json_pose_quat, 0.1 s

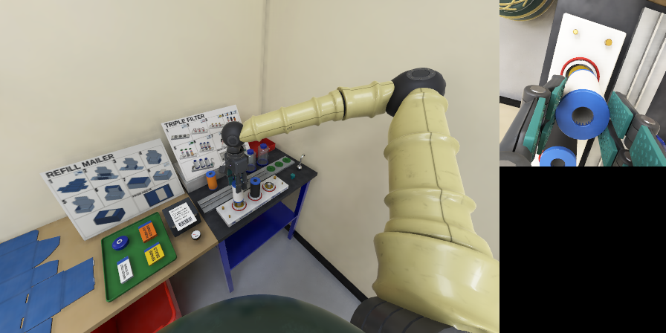R 627 -116 968, 1 0 -100, 93 37 1, 45. Base. Head -16 39. Camera 132 -25 1465, 75 -22 -63, -28 -96 0
{"arm": {"position": [0.627, -0.116, 0.968], "rotation": [0.003, 0.563, 0.827, 0.002], "gripper": 0.045}, "base": [0.000, 0.000, 0.000], "head": [-0.286, 0.679]}

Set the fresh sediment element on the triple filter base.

{"arm": {"position": [0.622, -0.117, 0.965], "rotation": [0.001, 0.563, 0.827, 0.000], "gripper": 0.035}}
